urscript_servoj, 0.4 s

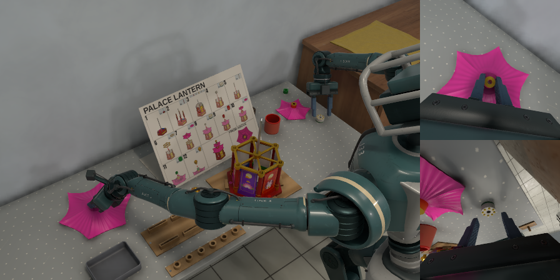R joints 88 45 -114 51 -55 93 -141, 483 -371 35, -40 32 -86, -62 -78 0, 50. L joints 81 40 -107 34 87 -31 -154, 707 521 43, 63 25 -74, 37 -93 0, 22. Torso joints 323. Base. Camera -202 918 1175, 52 -52 -68, -69 -72 2
servoj([1.5304, 0.7852, -1.9849, 0.8895, -0.9570, 1.6212, -2.4632]) # right
rq_move(140) # right
servoj([1.4121, 0.6958, -1.8716, 0.5902, 1.5242, -0.5477, -2.6801]) # left
rq_move(204) # left
set_torso([0.323])
set_base([0.000, 0.000, 0.0000])

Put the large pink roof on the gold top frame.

servoj([1.5313, 0.7864, -1.9850, 0.8918, -0.9571, 1.6204, -2.4623]) # right
servoj([1.5164, 0.7707, -1.8976, 0.7498, 1.4337, -0.6206, -2.5754]) # left
rq_move(253) # left
